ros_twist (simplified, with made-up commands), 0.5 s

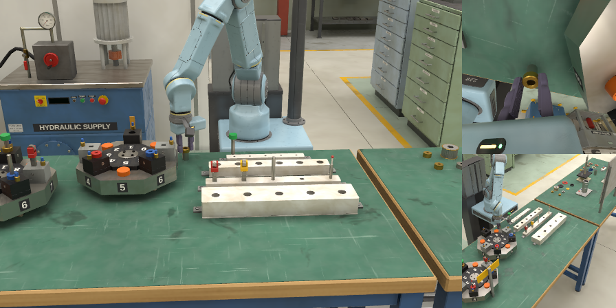R 349 -231 43, 0 -1 -100, 51 -86 1, 25. Base. Camera 1800 -152 655, -91 5 -40, 5 100 0

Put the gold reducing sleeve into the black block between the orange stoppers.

twist: {linear: {x: 0.021, y: -0.113, z: 0.153}, angular: {x: 0.00, y: 0.00, z: 0.00}}
gripper: {position: 0.013}
cmd_vel: {linear: {x: 0.000, y: 0.000}, angular: {z: 0.000}}
